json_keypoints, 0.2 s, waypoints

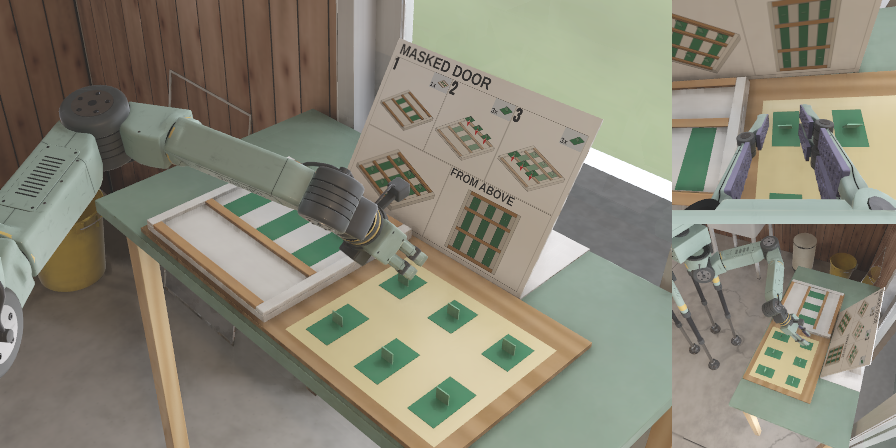R 841 25 76, 62 24 -75, 24 -96 -12, 39. Camera 273 -821 854, 39 72 -58, 88 -48 -1
{"arm": {"points": [766.6, -3.5, 166.4, 833.6, 53.6, 79.7, 847.4, -2.9, 73.0]}}

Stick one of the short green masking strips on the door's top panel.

{"arm": {"points": [755.1, 15.1, 166.5, 824.0, 61.8, 76.0, 836.9, 9.5, 74.9]}}
